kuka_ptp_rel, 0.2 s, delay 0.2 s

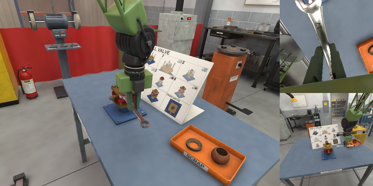R joints 12 29 120 0 31 -69, 701 -129 135, 0 0 -100, 84 -55 0, 17. Torso joints 588. Base. Camera 291 -389 466, 76 44 -48, 52 -85 5

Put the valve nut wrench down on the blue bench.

PTP_REL {A1 0.88, A2 2.61, A3 2.34, A4 0.07, A5 -4.94, A6 -0.95}
GRIP(0.4)
